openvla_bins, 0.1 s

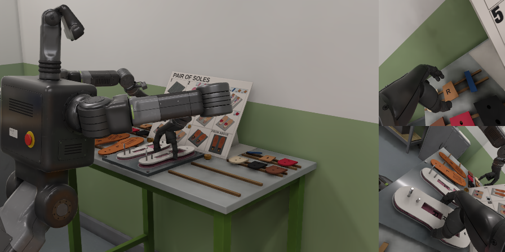R -84 101 1747, 1 97 25, -72 -17 67, 74, tips 15 2 125, 24 89 125, 6 92 125, -10 42 56, -22 41 51. L -201 -42 2187, 1 97 26, -65 20 -73, 64, tips 15 -8 124, 24 -86 125, 6 -87 125, -10 -41 66, -22 -39 60. Base. Camera 582, -1 -97 -26

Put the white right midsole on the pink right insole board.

128 128 128 128 128 128 158 128 128 128 128 128 128 128 128 128 128 128 128 128 128 128 128 128 128 128 128 128 170 128 128 128 128 128 128 128 128 128 128 128 128 128 128 128 128 128 128
